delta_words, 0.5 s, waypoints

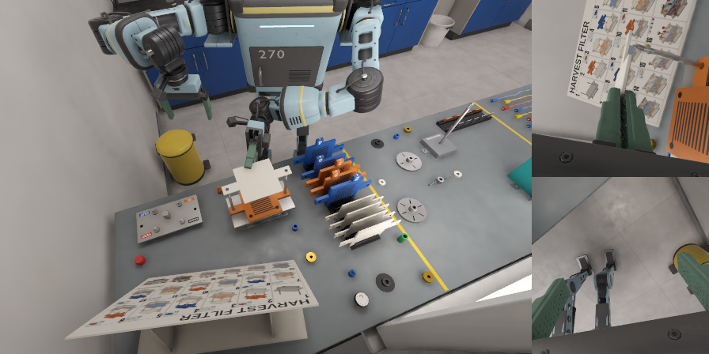R -249 487 580, 0 100 0, -100 0 5, 110. L -68 543 422, -18 11 -98, -4 99 12, 3. Base. Camera 726, -3 82 57, 100 4 0

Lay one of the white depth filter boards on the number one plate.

R right 0 L right 1 down 51 near 1 tipaway 0 close 3 B500500500
